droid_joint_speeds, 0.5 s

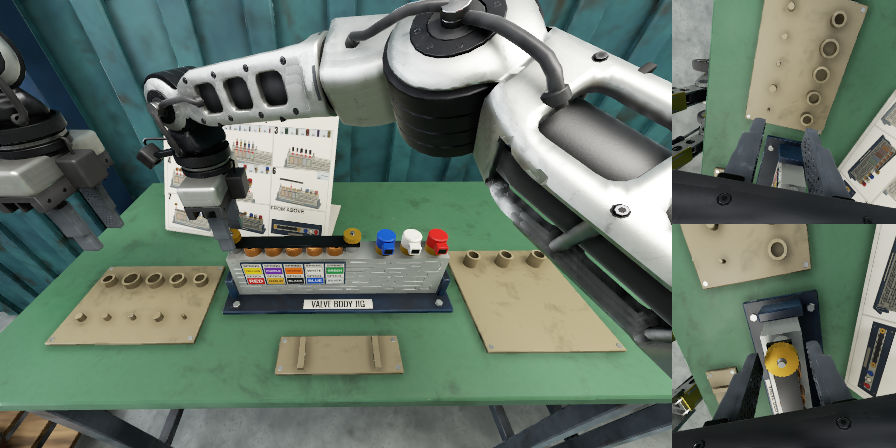R joints 111 -17 -117 52 -53 79 154, 470 119 150, 0 0 -100, 100 -7 0, 43. L joints 119 56 -109 102 -74 92 -53, 436 275 203, 0 1 -100, 99 -12 0, 36. Torso joints 438. Base. Head -8 40. Camera 125 -11 441, 76 -10 -64, -13 -99 0

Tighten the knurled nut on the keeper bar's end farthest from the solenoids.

[0.05, 0.01, 0.03, -0.01, 0.02, 0.06, -0.01, 0.61, 0.00, 0.00, 0.00, 0.00, 0.00, 0.00, 0.00, 0.68, 0.000, 0.000, 0.000, 0.000, 0.00, 0.00]
